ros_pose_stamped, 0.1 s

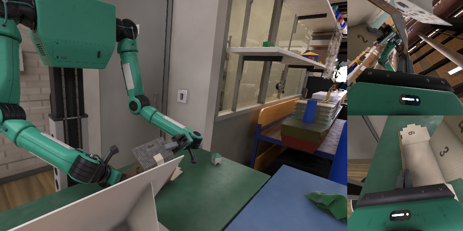R 463 30 35, -15 81 -57, 98 20 4, 1. L 528 179 157, 9 -99 10, 64 13 75, 1. Base. Camera 1081 -341 488, -69 69 -24, 69 72 7
right_pose: {position: {x: 0.4635, y: 0.0301, z: 0.0348}, orientation: {x: -0.553, y: -0.693, z: -0.304, w: 0.349}}
right_gripper: {position: 0.0014}
left_pose: {position: {x: 0.5281, y: 0.1790, z: 0.1574}, orientation: {x: 0.619, y: 0.263, z: -0.226, w: 0.705}}
left_gripper: {position: 0.0012}
base: {forward: 0.0000, left: 0.0000, turn_left: 0.000}

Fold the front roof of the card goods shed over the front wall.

right_pose: {position: {x: 0.4641, y: 0.0295, z: 0.0331}, orientation: {x: -0.555, y: -0.693, z: -0.298, w: 0.350}}
right_gripper: {position: 0.0000}
left_pose: {position: {x: 0.5040, y: 0.1742, z: 0.1514}, orientation: {x: 0.644, y: 0.206, z: -0.176, w: 0.715}}
left_gripper: {position: 0.0003}
base: {forward: 0.0000, left: 0.0001, turn_left: 0.000}
